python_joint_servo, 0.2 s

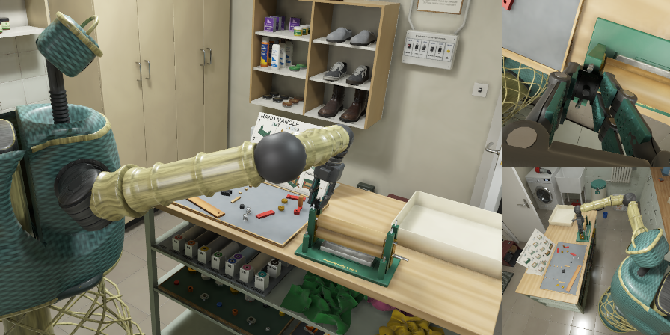R joints 122 44 52 91 -56 -78 4, 781 -277 186, -14 12 -98, 49 -85 -18, 28. Torso joints 628. Base. Camera -106 -1324 908, 46 78 -41, 87 -49 4
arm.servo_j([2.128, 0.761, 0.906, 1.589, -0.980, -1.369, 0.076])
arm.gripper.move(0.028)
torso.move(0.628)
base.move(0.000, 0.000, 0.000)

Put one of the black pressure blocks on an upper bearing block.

arm.servo_j([2.131, 0.761, 0.906, 1.597, -0.980, -1.364, 0.081])
arm.gripper.move(0.019)
